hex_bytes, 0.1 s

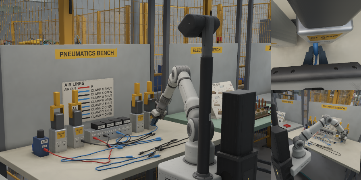R 128 585 2345, -35 86 37, 73 0 69, 12. Base. Camera 633, 0 15 99, 100 0 0

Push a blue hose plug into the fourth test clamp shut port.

7FA7FF802800800800C72800800800
